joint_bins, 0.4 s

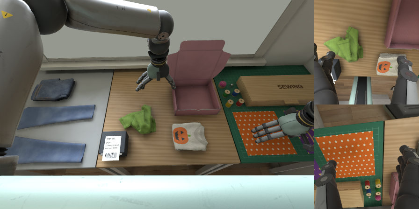R joints -55 83 46 118 -84 -8 23, 335 -493 177, 0 0 -100, 0 100 0, 126, tips 0 -75 145, 23 74 147, 0 74 147, -23 74 147. L joints 106 2 -120 79 -64 21 -102, 564 -8 220, 0 0 -100, 0 -100 0, 126, tips 0 76 145, 23 -97 133, 0 -74 147, -23 -97 133. Torso joints 795. Base. Head 0 57. Camera 124 -3 748, 54 0 -84, 0 -100 0

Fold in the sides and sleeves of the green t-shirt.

128 128 128 128 128 128 128 255 128 128 128 128 128 128 128 128 128 128 128 128 127 131 129 131 127 125 135 255 128 125 128 128 128 128 128 131 128 128 128 128 128 128 128 128 128 128
